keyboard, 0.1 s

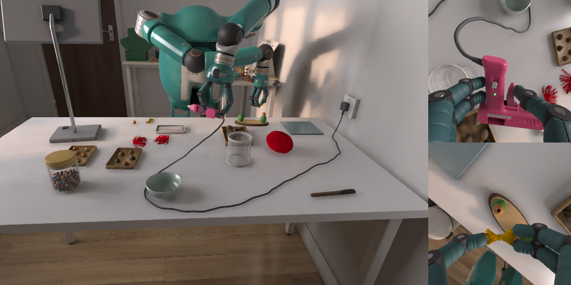R 221 366 1166, 0 100 -2, -60 -1 -80, 32, tips 0 -25 130, 12 24 130, -12 25 130. L 4 275 813, -20 96 -17, -94 -14 30, 36, tips 0 27 146, 12 -26 147, -12 -26 147. Base. Camera 452, 1 43 90, 100 -3 0

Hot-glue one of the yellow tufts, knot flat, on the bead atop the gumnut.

R> x15 L> x15
